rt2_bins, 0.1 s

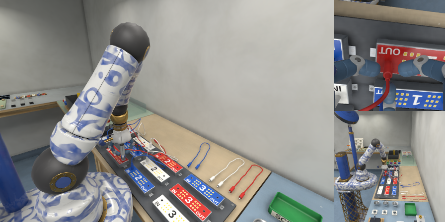R 307 218 52, -1 1 -100, 40 91 0, 25, tips 0 -21 132, 18 10 133, -18 10 132. Base. Camera 42 -385 538, 62 69 -37, 75 -66 1

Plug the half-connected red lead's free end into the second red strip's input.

0 128 128 130 128 128 128 209 128 130 128 127 127 128 129 127 128 128 128 128
